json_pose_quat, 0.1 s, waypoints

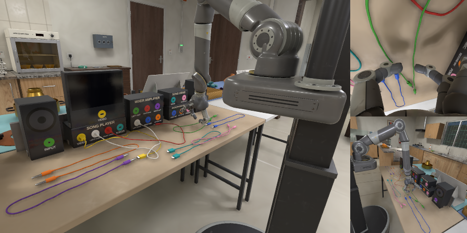R 437 -330 34, 11 -26 -96, 91 -36 21, 27, tips 0 -26 158, 30 125 157, 0 24 160, -30 123 159. Base. Camera -7 718 437, 47 -82 -32, -86 -51 4
{"arm": {"position": [0.437, -0.330, 0.034], "rotation": [0.142, 0.825, 0.547, -0.025], "gripper": 0.027, "thumb": [0.000, -0.026, 0.158], "index": [0.030, 0.125, 0.157], "middle": [0.000, 0.024, 0.160], "ring": [-0.030, 0.123, 0.159]}, "base": [0.000, 0.000, 0.000]}

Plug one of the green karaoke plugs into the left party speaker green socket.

{"arm": {"position": [0.415, -0.364, 0.088], "rotation": [0.136, 0.826, 0.547, -0.030], "gripper": 0.026, "ring": [-0.030, 0.125, 0.156]}, "base": [0.000, 0.000, -0.001]}
